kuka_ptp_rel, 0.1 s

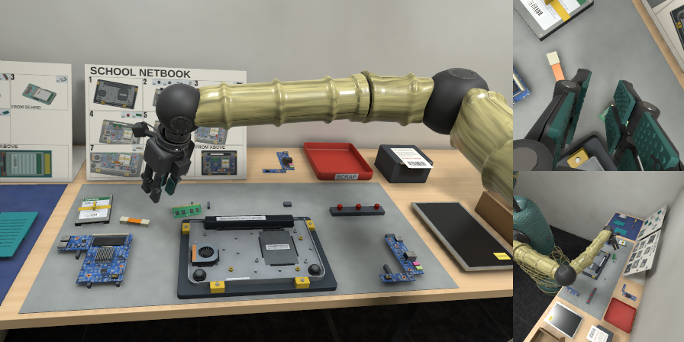R joints 97 21 82 98 -103 -70 51, 800 122 89, 36 17 -92, 49 -87 3, 28. Torso joints 542. Camera 135 186 540, 78 -35 -52, -36 -93 8

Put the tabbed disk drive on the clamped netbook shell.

PTP_REL {A1 -0.25, A2 -2.50, A3 0.57, A4 -3.38, A5 0.59, A6 0.03, A7 4.47}
SET_torso({t1 -3.4})
